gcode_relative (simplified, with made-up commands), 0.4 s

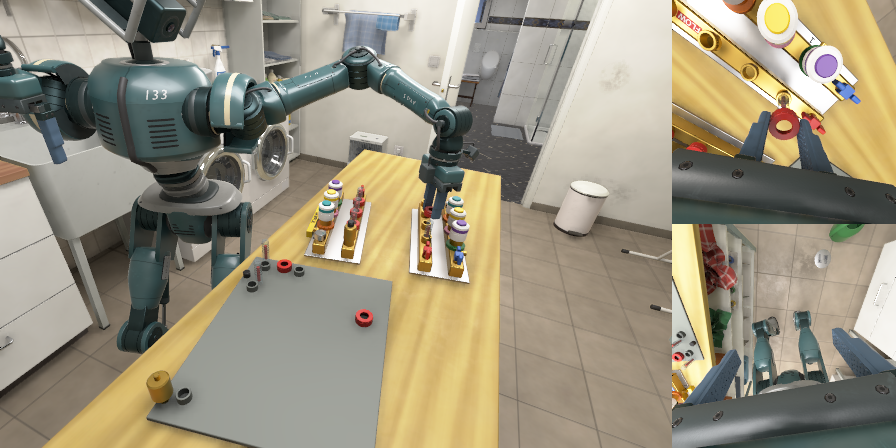R 347 -63 1152, 0 0 -100, 0 -100 0, 110. L 138 688 993, 0 0 -100, 96 29 0, 33. Base. Camera 870 473 1383, -85 -1 -52, -5 100 6

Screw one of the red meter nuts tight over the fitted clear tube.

T2 G91 G1 X-2.2 Y1.8 Z-8.0 A-0.1 B-0.2 C2.4 S1.0
